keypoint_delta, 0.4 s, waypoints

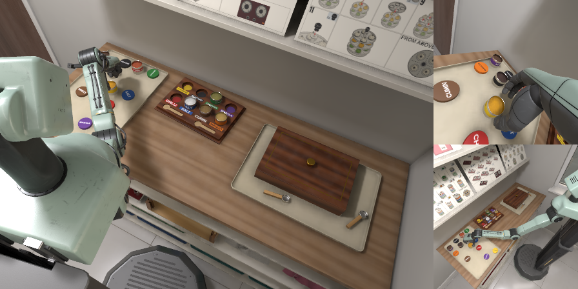R -425 996 990, 0 100 0, 9 0 100, 60, tips 20 16 149, 31 95 150, 8 96 150, -13 48 79. Base. Camera 1075, 4 83 55, 100 -5 0

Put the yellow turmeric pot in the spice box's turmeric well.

R488500502500500505499500496t500500500i500500500m500500500r500500500 B500500500
